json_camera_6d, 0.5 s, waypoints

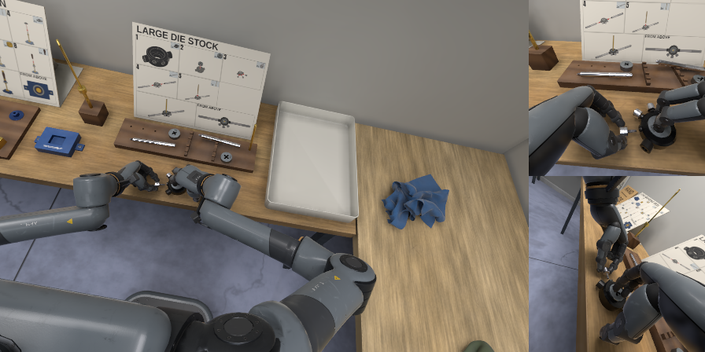R -238 42 901, -26 35 90, -73 -68 5, 61, tips 17 8 124, 27 85 125, 6 85 124, -13 40 67. L -342 22 909, 42 42 80, 27 79 -55, 4, tips 16 -31 123, 25 -58 125, 6 -44 68, -13 -41 60. Base. Camera 882, 18 -46 -87
{"right": {"position": [-0.238, 0.042, 0.901], "rotation": [-0.630, 0.647, -0.429, -0.732, -0.680, 0.049], "gripper": 0.061, "thumb": [0.017, 0.008, 0.124], "index": [0.027, 0.085, 0.125], "middle": [0.006, 0.085, 0.124], "ring": [-0.013, 0.040, 0.067]}, "left": {"position": [-0.342, 0.022, 0.909], "rotation": [0.865, -0.450, -0.220, 0.270, 0.789, -0.552], "gripper": 0.004, "thumb": [0.016, -0.031, 0.123], "index": [0.025, -0.058, 0.125], "middle": [0.006, -0.044, 0.068], "ring": [-0.013, -0.041, 0.060]}, "base": [0.000, 0.000, 0.000]}

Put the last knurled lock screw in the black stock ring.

{"right": {"position": [-0.239, 0.048, 0.910], "rotation": [-0.629, 0.646, -0.431, -0.741, -0.667, 0.082], "gripper": 0.061, "thumb": [0.017, 0.008, 0.124], "index": [0.027, 0.083, 0.125], "middle": [0.006, 0.090, 0.126], "ring": [-0.013, 0.040, 0.067]}, "left": {"position": [-0.339, 0.018, 0.911], "rotation": [0.873, -0.446, -0.198, 0.281, 0.790, -0.545], "gripper": 0.000, "thumb": [0.017, -0.036, 0.123], "index": [0.024, -0.054, 0.124], "middle": [0.006, -0.044, 0.068], "ring": [-0.013, -0.041, 0.060]}, "base": [0.000, 0.000, 0.000]}
